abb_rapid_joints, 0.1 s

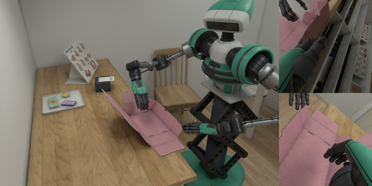R joints 61 27 -48 83 84 -83 -47, 516 -50 954, -2 0 -100, 2 100 0, 71, tips 15 5 125, 21 92 126, 4 91 125, -12 93 122, -27 91 109. L joints -42 43 18 132 85 -46 -58, 302 216 835, 19 -24 -95, -56 77 -31, 29, tips 56 -104 74, 27 -143 97, 5 -153 102, -17 -145 97, -39 -123 85. Torso joints 281. Base. Camera 907 963 1605, -30 -83 -47, -93 36 -2
T_ROB_R: MoveAbsJ [60.7,27.2,-47.8,83.2,83.5,-83.3,-46.8], vmax, fine, tool0;
T_ROB_R: g_MoveTo 71.3;
T_ROB_R: Set_thumb [15.4,5.5,125.5];
T_ROB_R: Set_index [20.9,92.4,126.4];
T_ROB_R: Set_middle [4.1,91.2,125.2];
T_ROB_R: Set_ring [-12.3,93.0,121.6];
T_ROB_R: Set_little [-27.0,90.6,108.6];
T_ROB_L: MoveAbsJ [-42.3,42.6,17.9,131.6,85.3,-45.5,-57.6], vmax, fine, tool0;
T_ROB_L: g_MoveTo 29.4;
T_ROB_L: Set_thumb [55.9,-103.6,74.4];
T_ROB_L: Set_index [26.7,-143.1,96.5];
T_ROB_L: Set_middle [4.5,-153.0,101.5];
T_ROB_L: Set_ring [-17.4,-145.2,97.3];
T_ROB_L: Set_little [-39.5,-123.1,85.4];
Set_torso [281.1];
Set_base [0.0,0.0,0.0];

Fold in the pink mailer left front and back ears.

T_ROB_R: MoveAbsJ [58.6,26.5,-48.6,82.0,82.0,-80.8,-48.5], vmax, fine, tool0;
T_ROB_R: g_MoveTo 68.3;
T_ROB_R: Set_thumb [15.3,5.4,124.8];
T_ROB_R: Set_index [20.9,92.8,125.8];
T_ROB_R: Set_middle [4.1,90.4,125.2];
T_ROB_R: Set_ring [-12.4,92.6,121.6];
T_ROB_R: Set_little [-27.9,94.0,107.1];
T_ROB_L: MoveAbsJ [-42.2,42.7,17.9,131.5,85.7,-45.6,-57.8], vmax, fine, tool0;
T_ROB_L: g_MoveTo 29.7;
T_ROB_L: Set_thumb [55.1,-103.7,74.5];
T_ROB_L: Set_index [26.7,-142.7,97.3];
T_ROB_L: Set_ring [-17.4,-145.2,97.4];
T_ROB_L: Set_little [-39.5,-123.2,85.5];
Set_base [0.1,0.0,0.0];
